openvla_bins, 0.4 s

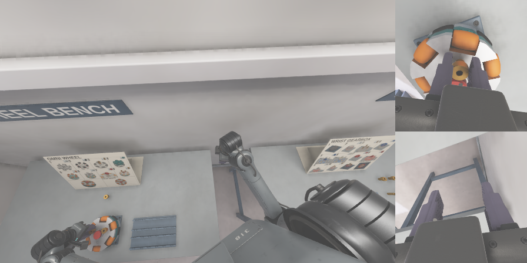R 129 130 701, 0 42 91, 7 -90 42, 56. L -564 519 690, 0 43 90, 45 -81 38, 25. Base. Camera 1807, 0 -42 -91

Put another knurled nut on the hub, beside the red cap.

128 128 128 128 128 128 153 128 128 128 128 129 130 108 128 128 128
